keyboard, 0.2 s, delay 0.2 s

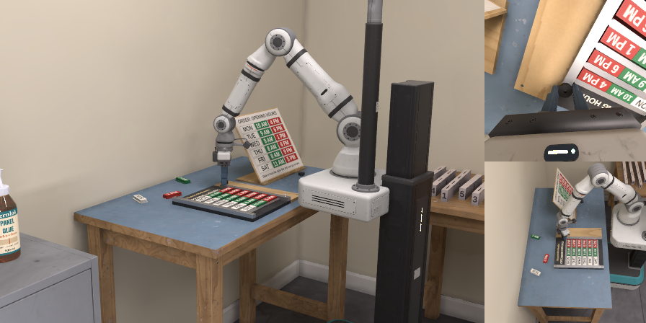R -66 626 2264, -1 100 0, -3 0 -100, 27. Base. Camera 669, 0 24 97, 100 0 0

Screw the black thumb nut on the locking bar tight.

> e23 l1 x26
